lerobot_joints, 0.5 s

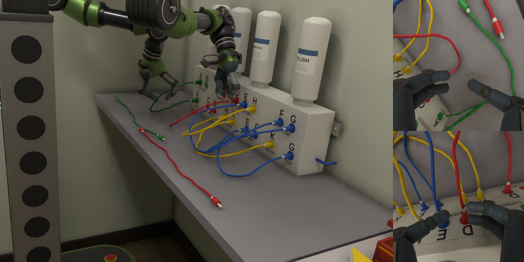R joints -33 8 82 -36 -109 -53, 470 -58 137, 14 0 -99, 13 99 1, 26, tips 0 -22 130, 12 21 131, -12 21 130. L joints -36 -19 104 -5 -103 -1, 307 82 92, 33 -16 -93, -73 58 -36, 27, tips 0 22 129, 12 -21 131, -12 -22 131. Torso joints 821. Base. Camera -188 -1060 436, 46 82 -34, 89 -46 9
{"right_j1.pos": -32.5, "right_j2.pos": 8.2, "right_j3.pos": 81.8, "right_j4.pos": -35.8, "right_j5.pos": -108.8, "right_j6.pos": -53.1, "right_grip.pos": 21, "right_thumb_x.pos": 0.0, "right_thumb_y.pos": -22.3, "right_thumb_z.pos": 129.6, "right_index_x.pos": 11.5, "right_index_y.pos": 20.8, "right_index_z.pos": 130.5, "right_middle_x.pos": -11.5, "right_middle_y.pos": 20.7, "right_middle_z.pos": 130.4, "left_j1.pos": -35.8, "left_j2.pos": -19.3, "left_j3.pos": 103.6, "left_j4.pos": -4.8, "left_j5.pos": -102.9, "left_j6.pos": -0.8, "left_grip.pos": 21, "left_thumb_x.pos": 0.0, "left_thumb_y.pos": 22.5, "left_thumb_z.pos": 129.2, "left_index_x.pos": 11.5, "left_index_y.pos": -21.0, "left_index_z.pos": 130.6, "left_middle_x.pos": -11.5, "left_middle_y.pos": -21.5, "left_middle_z.pos": 130.7, "t1.pos": 821.4, "forward.pos": 0.0, "left.pos": 0.0, "turn_left.pos": 0.0}

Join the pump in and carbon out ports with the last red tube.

{"right_j1.pos": -22.5, "right_j2.pos": -4.5, "right_j3.pos": 98.6, "right_j4.pos": -29.4, "right_j5.pos": -111.7, "right_j6.pos": -42.7, "right_grip.pos": 21, "right_thumb_x.pos": 0.0, "right_thumb_y.pos": -22.8, "right_thumb_z.pos": 130.2, "right_index_x.pos": 11.5, "right_index_y.pos": 21.5, "right_index_z.pos": 130.7, "right_middle_x.pos": -11.5, "right_middle_y.pos": 21.4, "right_middle_z.pos": 130.8, "left_j1.pos": -41.1, "left_j2.pos": -17.1, "left_j3.pos": 100.6, "left_j4.pos": 0.6, "left_j5.pos": -107.1, "left_j6.pos": 14.8, "left_grip.pos": 22, "left_thumb_x.pos": 0.0, "left_thumb_y.pos": 23.3, "left_thumb_z.pos": 129.6, "left_index_x.pos": 11.5, "left_index_y.pos": -21.5, "left_index_z.pos": 130.5, "left_middle_x.pos": -11.5, "left_middle_y.pos": -21.2, "left_middle_z.pos": 130.1, "t1.pos": 821.4, "forward.pos": 0.0, "left.pos": 0.0, "turn_left.pos": 0.0}
